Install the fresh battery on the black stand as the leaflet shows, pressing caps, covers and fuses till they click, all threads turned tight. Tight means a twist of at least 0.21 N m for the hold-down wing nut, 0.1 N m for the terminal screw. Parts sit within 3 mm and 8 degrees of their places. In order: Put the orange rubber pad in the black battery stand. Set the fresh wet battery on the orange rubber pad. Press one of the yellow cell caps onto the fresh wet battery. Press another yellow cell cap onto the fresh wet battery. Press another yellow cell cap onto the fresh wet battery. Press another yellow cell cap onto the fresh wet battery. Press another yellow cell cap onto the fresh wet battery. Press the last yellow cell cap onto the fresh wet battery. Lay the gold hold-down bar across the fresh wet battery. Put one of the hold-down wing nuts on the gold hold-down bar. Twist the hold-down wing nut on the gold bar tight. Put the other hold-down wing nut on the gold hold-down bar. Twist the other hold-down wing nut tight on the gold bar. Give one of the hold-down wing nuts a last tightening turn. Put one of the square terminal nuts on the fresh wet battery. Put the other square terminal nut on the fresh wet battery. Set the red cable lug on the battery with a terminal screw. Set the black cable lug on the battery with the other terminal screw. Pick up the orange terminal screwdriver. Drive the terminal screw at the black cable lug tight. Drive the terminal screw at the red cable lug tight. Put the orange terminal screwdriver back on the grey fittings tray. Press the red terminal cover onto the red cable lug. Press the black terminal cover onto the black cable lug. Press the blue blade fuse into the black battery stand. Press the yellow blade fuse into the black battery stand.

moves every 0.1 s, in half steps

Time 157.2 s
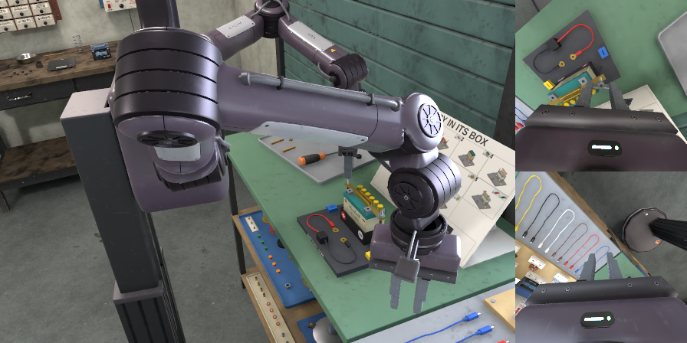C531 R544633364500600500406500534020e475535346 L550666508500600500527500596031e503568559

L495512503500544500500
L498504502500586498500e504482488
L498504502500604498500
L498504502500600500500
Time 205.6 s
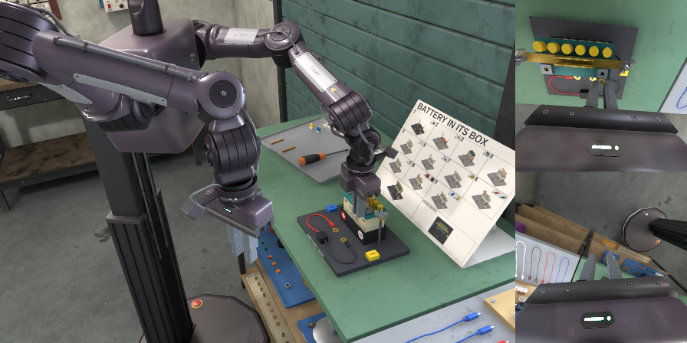C531 R483633396500600501425500566020e413535404 L550675474500600500532500405009e511580534

L507500507
L509500507
L509500507
L505500507
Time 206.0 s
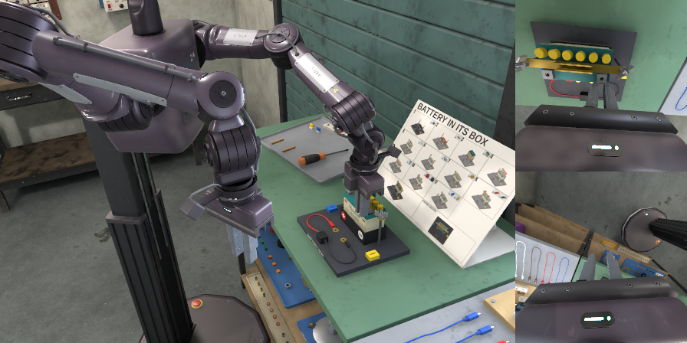C531 R483633396500600501425500566020e413535404 L552675475499600500532500405009e511581533

hold
hold
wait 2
L499500504500500498512
hold
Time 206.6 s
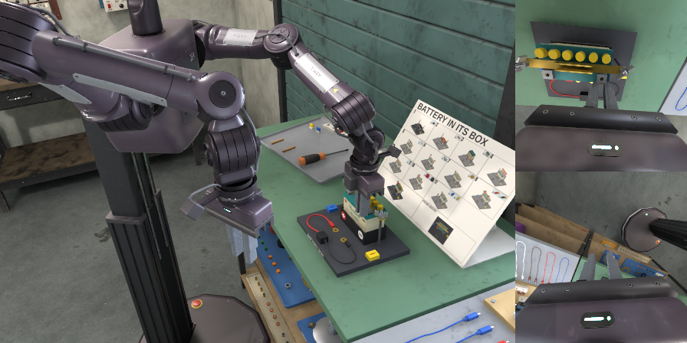C531 R483633396500600501425500566020e413535404 L552675475500600500533500405009e511581533

hold
hold
hold
hold
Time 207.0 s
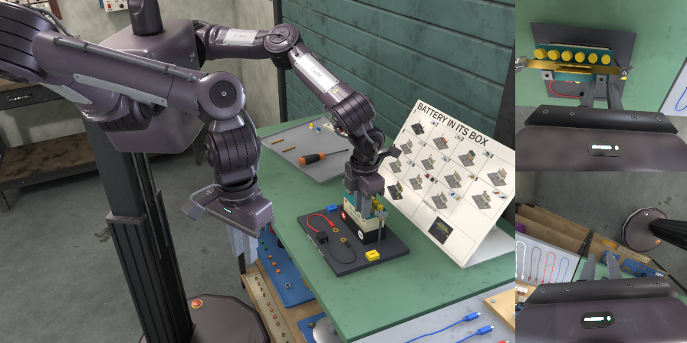C531 R484633396500600501425499566020e413535404 L553675475500600500532500405021e511581533

hold
hold
L488498502498496498500
L478498497497492495500
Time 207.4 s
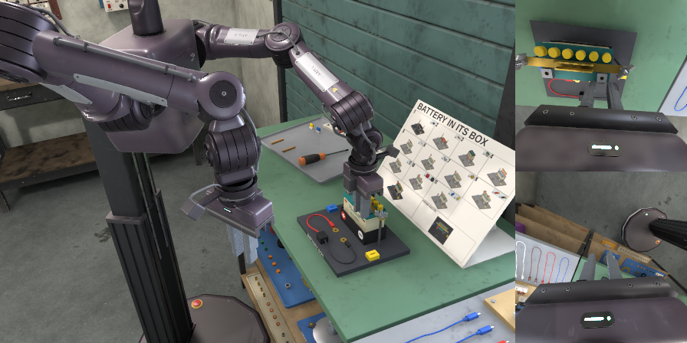C531 R484633396500600501425499566020e413535404 L551675475501600500534499406021e511580534

L482498497495482489500
L492498499495474481500
L496498499493470479500
L496500499493470479479
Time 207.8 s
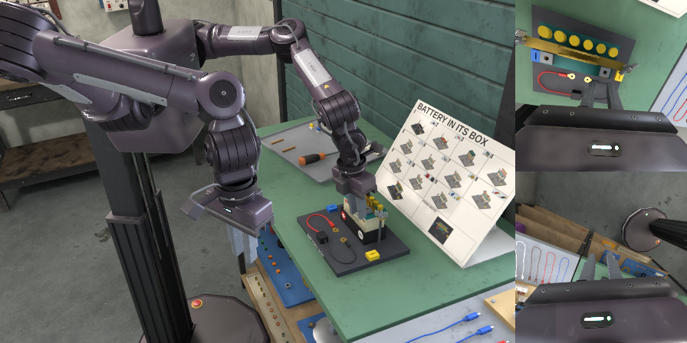C531 R483633396500600501425500566020e413535404 L550675474513599497549491413021e514579540

L498500502495470479500
L498500502499470480500
L496500501499468480500
L496500501499468480500
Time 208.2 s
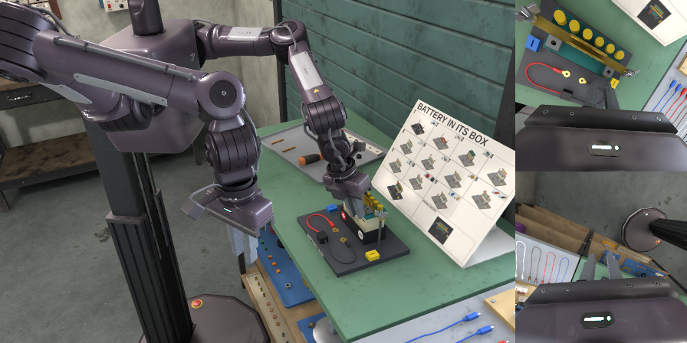C531 R483633396500600501425500566020e413535404 L550676473531595501567479429005e514580540

L495500503501468480500
L495500505503468478500
L495498505503470478500
L497498506503470480500
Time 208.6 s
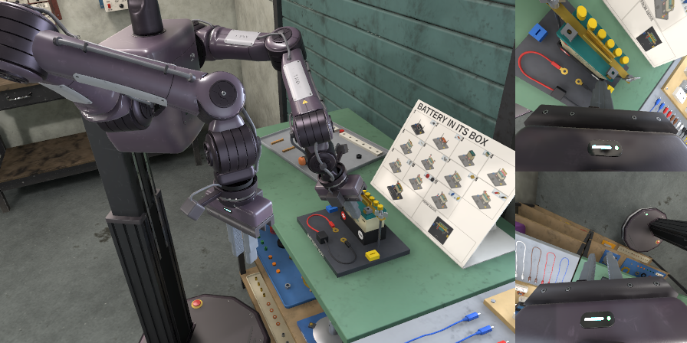C531 R483633396500600501425500566020e413535404 L549676474544589511578468446000e511583534

L503500507502478486500
L507500509501486492500
L511500510
L509500507
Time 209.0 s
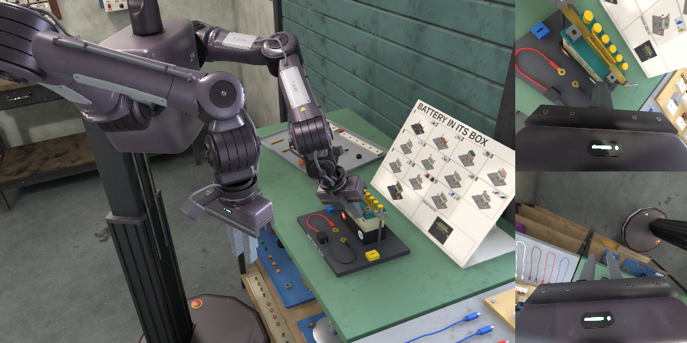C531 R483633396500600501425500566020e413535404 L551676475547587516581464453000e508585530

L509498507500500500500
L507498507
L503498505
hold
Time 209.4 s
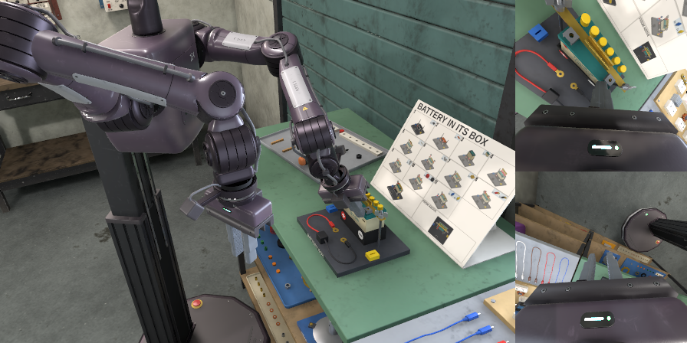C531 R483633396500600501425500566020e413535404 L552676475547587516581465453000e509585530

hold
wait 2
L488496500
L478488499500502500521
L479468509500506502500
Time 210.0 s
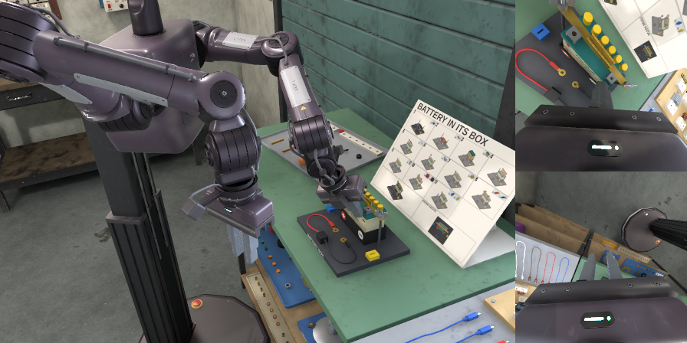C531 R484633396500600501425499566020e413535404 L550675475547587516581465453000e509584530

L490448531499512504500e524456544
L499448563499520508500e534430575
L503460591499524510500e537434606
L503478607498524512500e533456620
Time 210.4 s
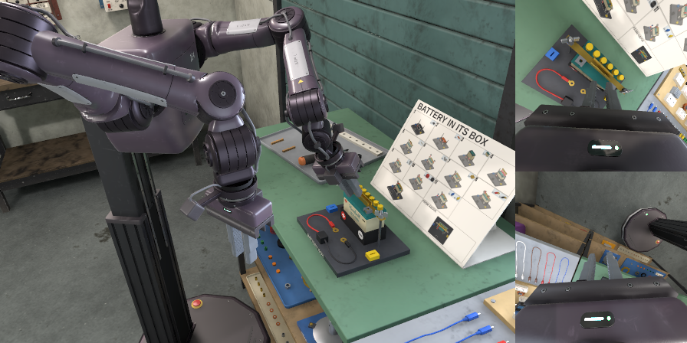C531 R483633396500600501425500566020e413535404 L550665487545589510575468443021e516571547

L502492611498522512500e523472622
L504498612499522510500
L501502609499522510500
L501504609501522510500e492504626
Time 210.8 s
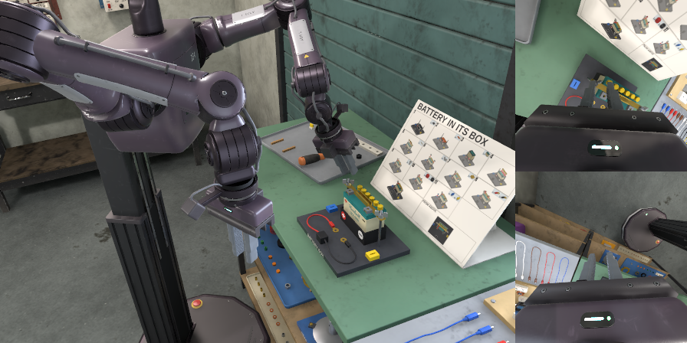C531 R484633396500600501425499566020e413535404 L551664511539592501567473431021e519566575

L502506611501522510500e481506622
L502508611501522510500
L502510611501522508500
L502512611503522508500
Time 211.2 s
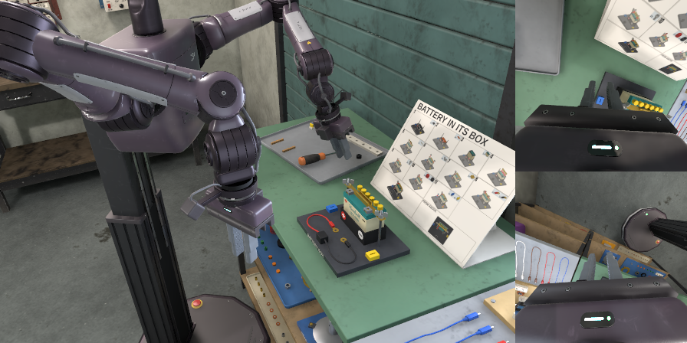C531 R483633396500600501425500566020e413535404 L551666535532595496556478420021e512568602

L502512611503522510500
L503514609503520510500e445528589
L503514609503520508500e445532577
L502514611503522508500e444528565
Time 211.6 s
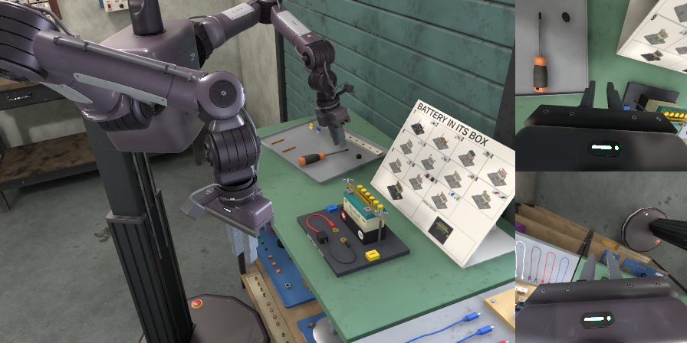C531 R483633396500600501425500566020e413535404 L552670559524597493544483412021e500573622

L504512612503522508500e448528553
L502512613505522509500e454522542
L502512611505522509500
L503512609505522509500
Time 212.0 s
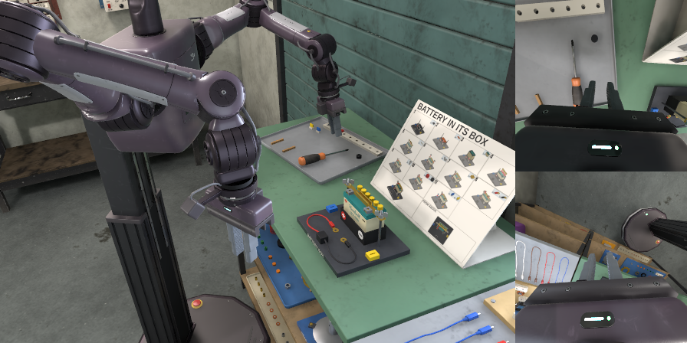C531 R483633396500600500425500566020e413535404 L553673583516598492530488405021e488578632

L503512609505522507500
L503512609505520507500
L500512611507520509500
L500512611507522509500
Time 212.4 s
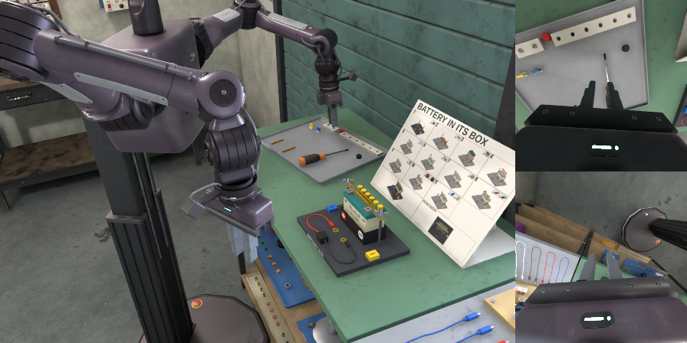C531 R483633396500600500425500566020e413535404 L554676608508599494515493401021e483579636

L502512611507522507500
L502512611507520507500
L503510607507520505500
Re507500497 L503508589505518505500e520510489
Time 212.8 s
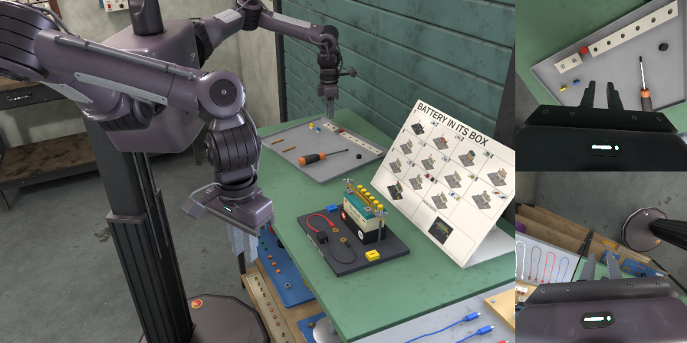C531 R484633396500600500425500566020e413535404 L555678632502600497500497400021e484580635

L501506567505512505500
L499502534504506503500
L499498510
hold
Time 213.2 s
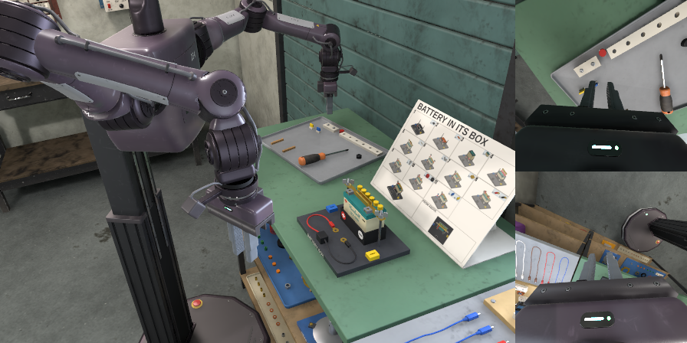C531 R484633397500600500425500566020e413535404 L555680641500600499494499400021e487582633

hold
hold
hold
L498498498
L499498494
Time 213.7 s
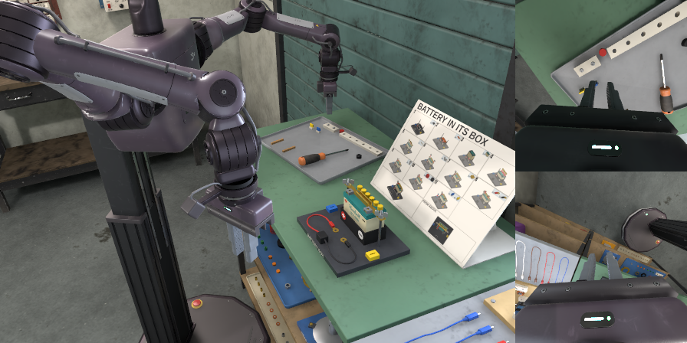C531 R484633397500600500425500566020e413535404 L555680641500600500494500400021e487582634

hold
hold
hold
B498502498
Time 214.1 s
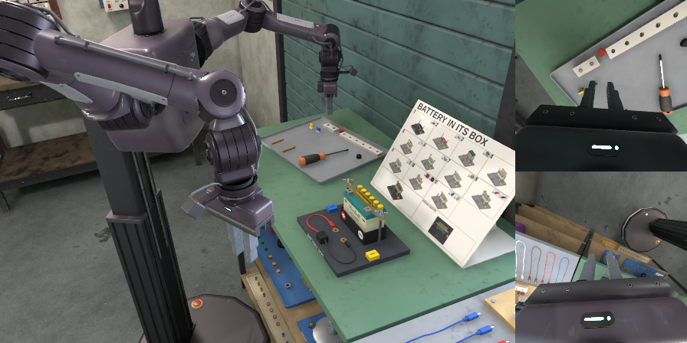C531 R484633396500600500425500566020e413535404 L555680641500600500494500400021e487582633

B492511491
B484525480
B477536470
B474541467
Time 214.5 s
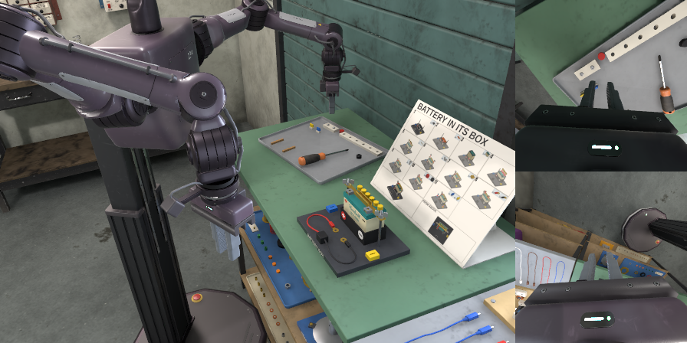C531 R473634402500600501429499570020e402535415 L558679642500600500488500401021e489582640

B476538470
B482527478
B491512489
L505496482
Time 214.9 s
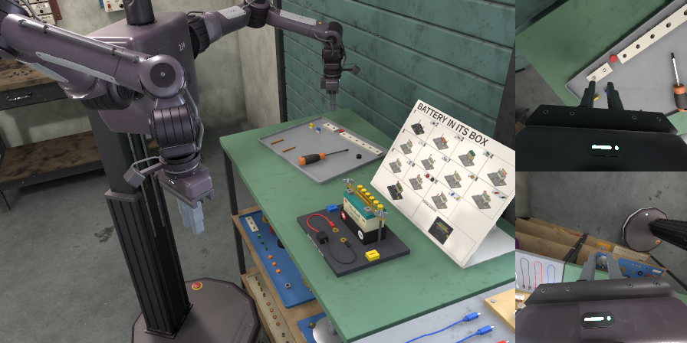C531 R459631416500600499433501575020e390535430 L560680649500600499482499402021e492582648

hold
hold
hold
hold
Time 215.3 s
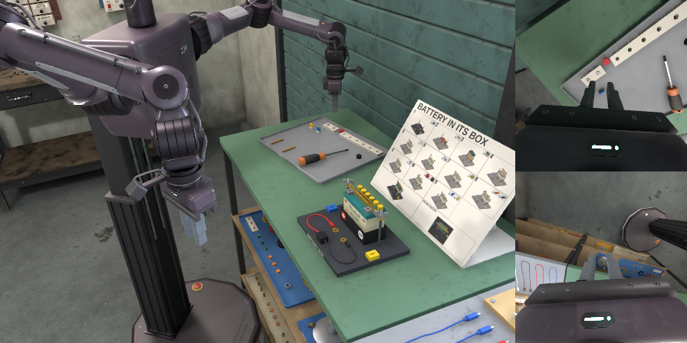C531 R460633411500600501433499575020e390535429 L561679645500600500481500402021e492582647

hold
hold
hold
hold
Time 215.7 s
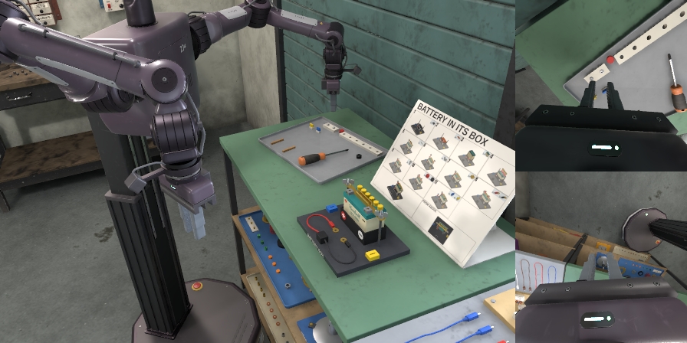C531 R459632414500600500433500575020e390535429 L560680647500600499482499402021e492582648

L499520496
L498542498
L500550498
L501544496
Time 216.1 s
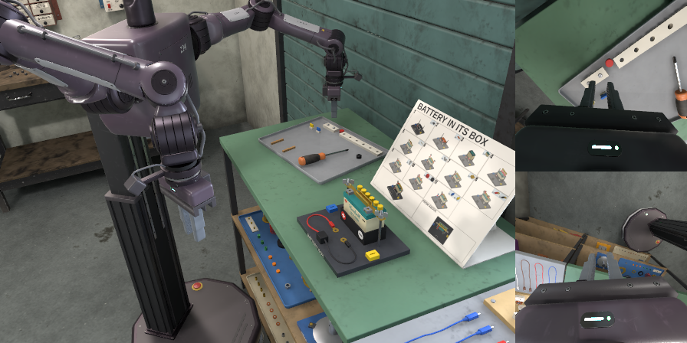C531 R459633413500600500433500575020e390535429 L561687646500600500482500402021e494584646

L500526498
L498506498
hold
hold
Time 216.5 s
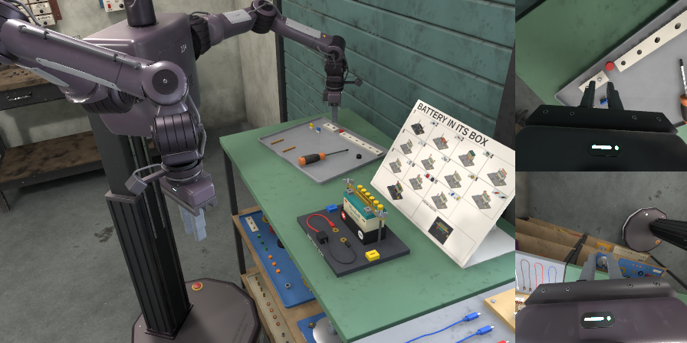C531 R460633413500600500433500575020e390535429 L561691646500600500482500402021e495585645

hold
hold
L498516502
L495534503502502500500
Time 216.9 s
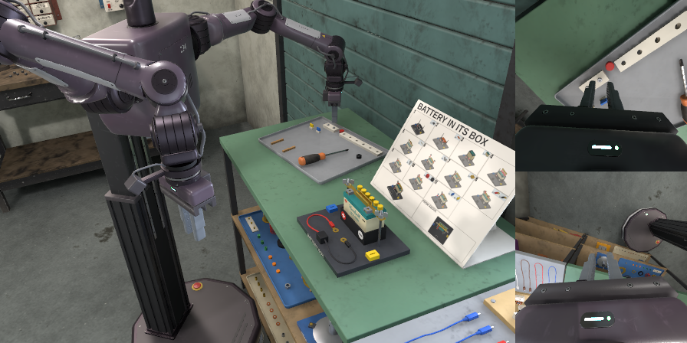C531 R459633413500600500433500575020e390535429 L561692646500600500482500402021e496586644

L493538503
L496532501
L498518502
hold
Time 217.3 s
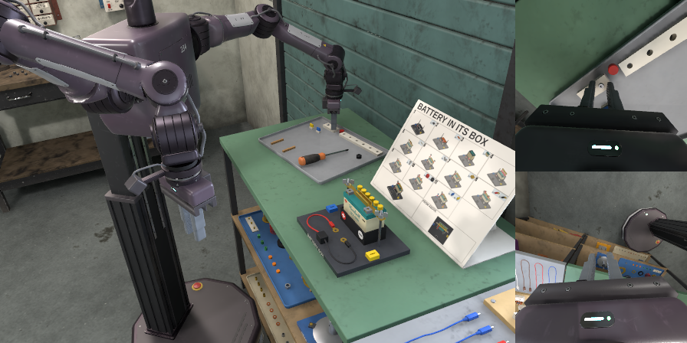C531 R460633413500600500433500575020e390535429 L561699647499600500481500402021e497589642

hold
L498498500500500498479
L498498500
hold
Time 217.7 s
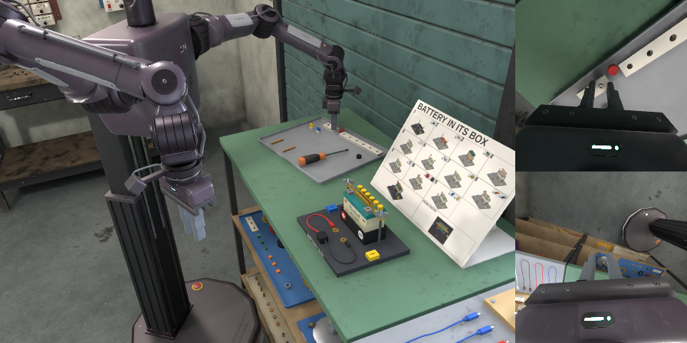C531 R459633413500600500433500575020e390535429 L561699647500600501481501402019e497589643

hold
hold
hold
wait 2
L496476499
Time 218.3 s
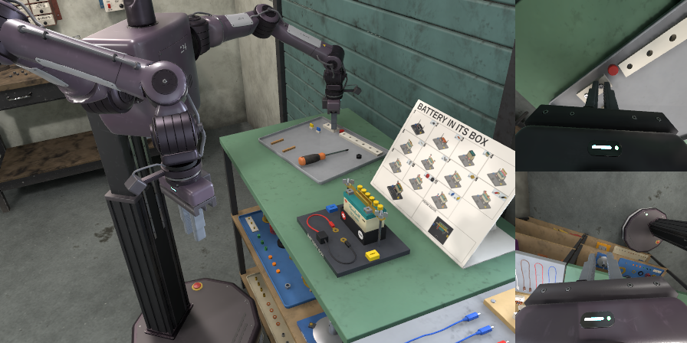C531 R459633413500600500433500575020e390535429 L561699647500600501481501402009e497589643

L497454495
L493434479500496500500
L486426458500490500500
L479438432500486502500
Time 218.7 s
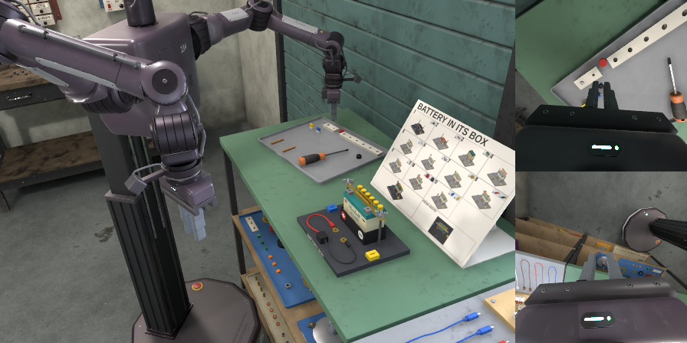C531 R459633413500600500433500575020e390535429 L559685640501600501486501401009e492584647

L476456414500482502500
L475466406500480500500
L475468404500480500500
L475468404500482500500
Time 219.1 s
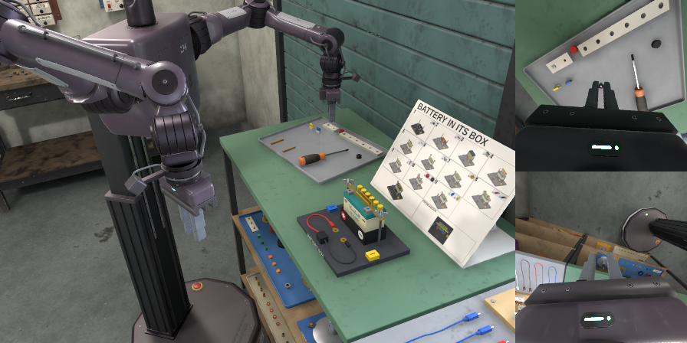C531 R459633413500600500433500575020e390535429 L554678620500600501500501400009e491582648

L473468405498482500500
L473468405498480502500e523488477
L473468405500480502500e531484470
L475468406500480500500e533484464
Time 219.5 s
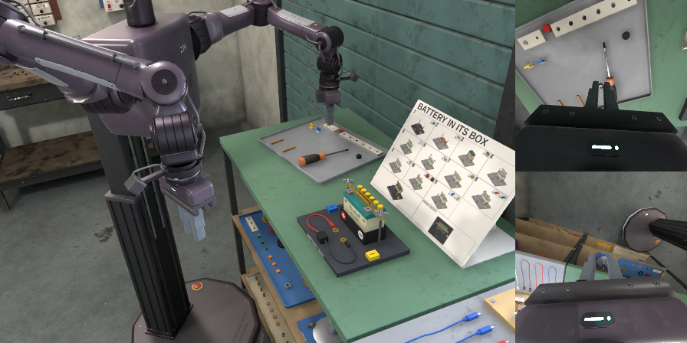C531 R459633413500600500433500575020e390535429 L549671599500600501515501401009e495580645

L475470406500480500500e534478462
L475468406500480500500e537468455
L476470410500480500500e535468454
L480476428498484500500e529470456
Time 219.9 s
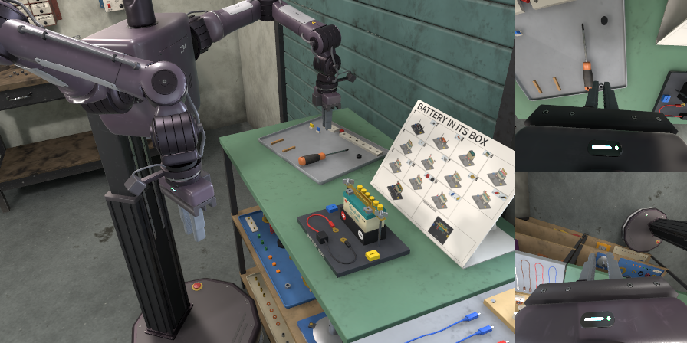C531 R459633413500600500433500575020e390535429 L544665579500600501529501404009e502574636

L485482449498490502500e521476463
L490490474500494502500e514484476
L495496493500498500500
hold
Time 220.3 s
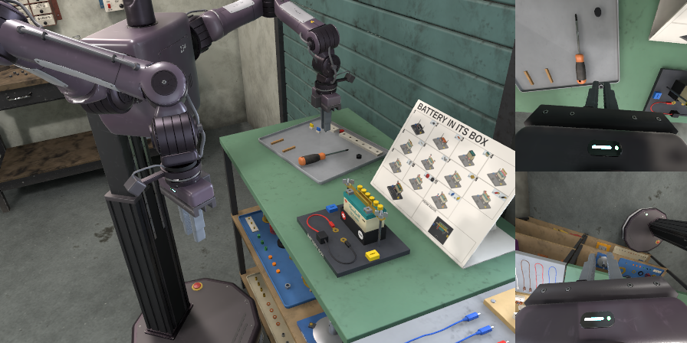C531 R459633413500600501433500575020e390535429 L543663573500600501533501405009e505570632

hold
hold
hold
L500500502
R498498502 L499500504
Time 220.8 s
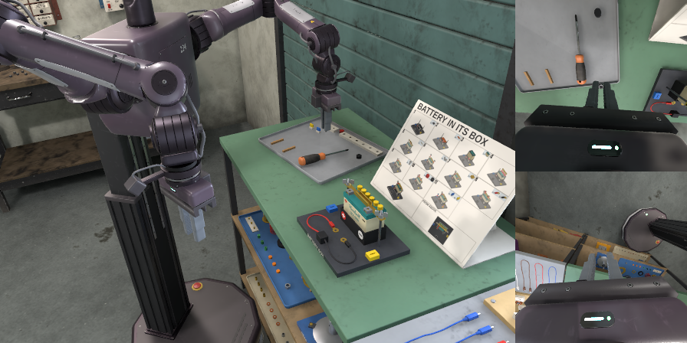C531 R459633413500600501433500575020e390535429 L543663574500600501532501405009e505570632

hold
hold
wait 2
R500502500500498498500
R503510496499494496500
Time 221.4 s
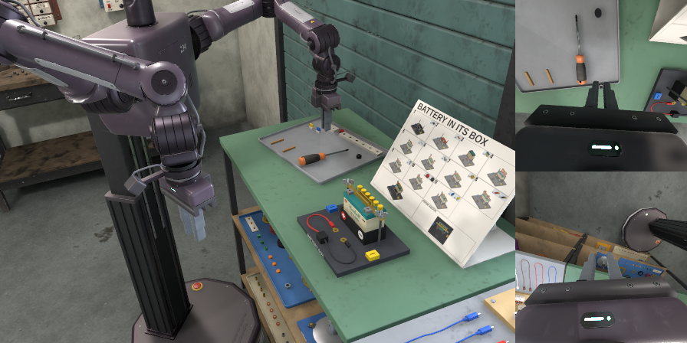C531 R460633413500600501433500574020e390535429 L543663574500600501532501405009e504570632

R505516495497490493500e496520485
R509524493497486490500e493530481
R513532492498482488500e491534477
R520536491496478485500e490542472
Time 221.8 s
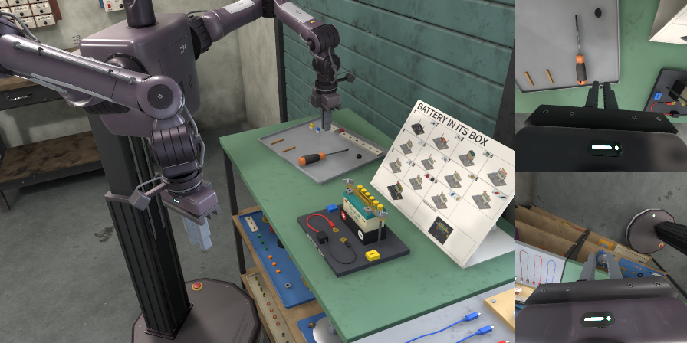C531 R462638411507600499426506567020e388541426 L543663574500600501532501405009e504571632

R525544493495474481500e488550470
R531550498493472481500e488558468
R538552503489470478500e492566469
R545556508487468478500e495578467
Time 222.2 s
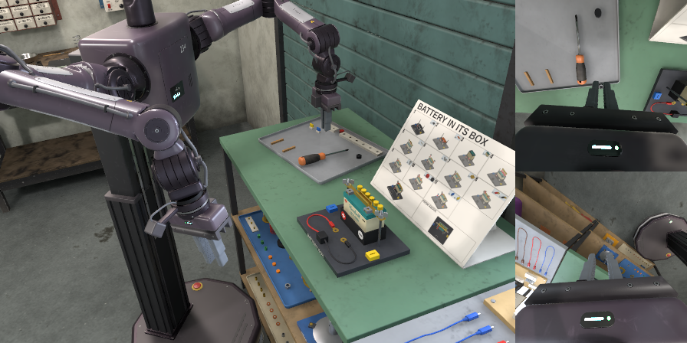C531 R469649410522597497415521549020e385553419 L543663574500600501532501405009e504570632

R550558517485466478500e501586468
R557556526481466477500e502588472
R563554537479466477500e510596475
R568552548477464479500e517602478
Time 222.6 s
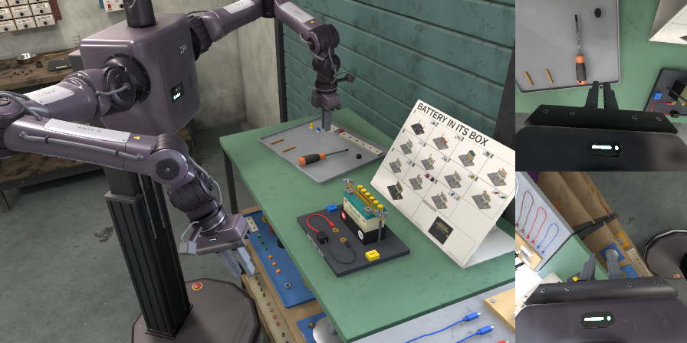C531 R482662415539592493411540522020e385572413 L543663574500600501532501405009e504571632

R570546558475464478500
R573540571473466480500
R573532581470466484500e545606496
R570522591470468486500e556596504
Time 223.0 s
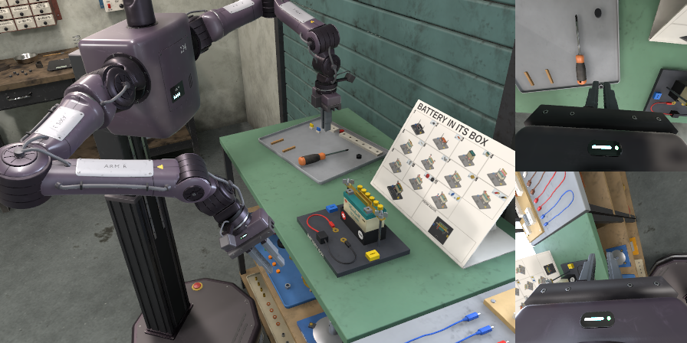C531 R498672430554583488416553489020e392594411 L543663574500600501532501405009e504570632

R569508597468468485500e559590510
R560504603467470489500e564588517
R554494607467470491500e570578522
R543488607464472495500e575570527
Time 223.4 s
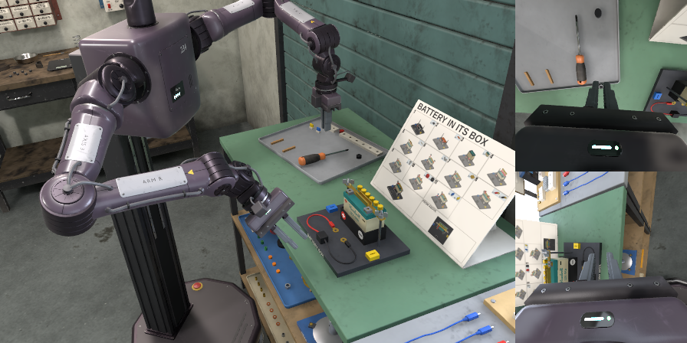C531 R513673452564574483427553457020e406612414 L543663574500600501532501405009e504570632

R530484605464474497500e572562532
R518480604464474501500e571556538
R504480598463474503500e565546540
R496478588463476505500e563538539
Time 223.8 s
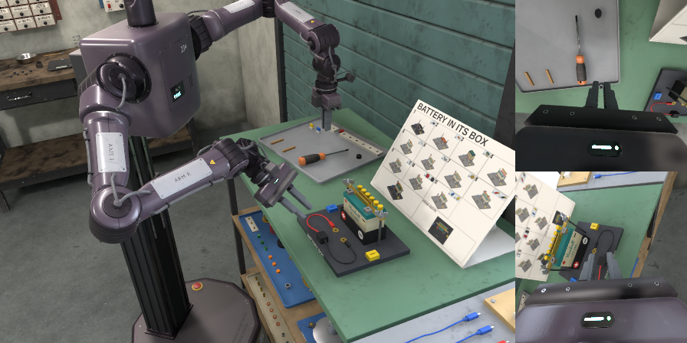C531 R518669475568569476438537430020e421624422 L543663574500600501532501405009e504570632

R489476579465480505500e561532539
R486474571467480505500e555526538
R483474562471482504500e547520537
R483476552475486505500e542516532
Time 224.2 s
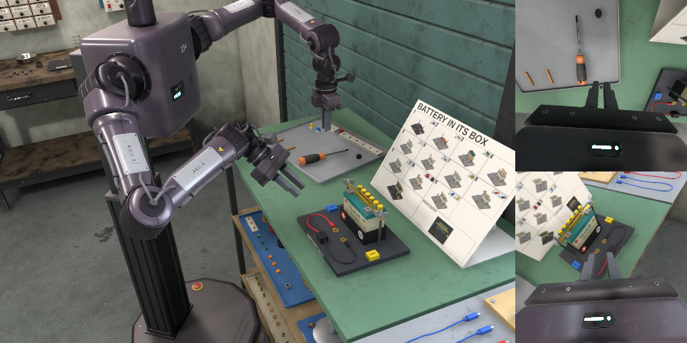C531 R515664491570565470449515415020e433630430 L543663574500600500532501405009e504570632

R484480542477488503500
R485482532481490503500
R487486522488492502500
R490492515494496501500
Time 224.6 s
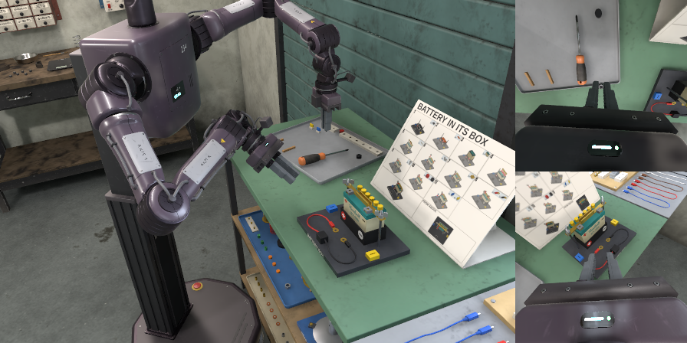C531 R512660499571562466456501410020e439632436 L543663574500600500532500405009e504570632

R495494505496498499500
R496498499
hold
hold
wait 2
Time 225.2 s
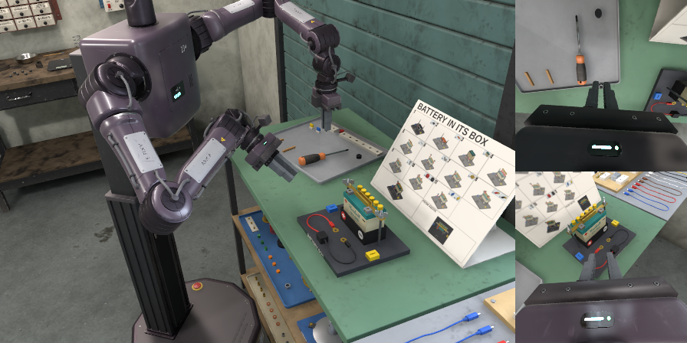C531 R512660500571561466457500410020e440632436 L543663574500600500532500405009e504570632

hold
R496500497
hold
R498500498
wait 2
R509518495500514500500
R523538491500532500500
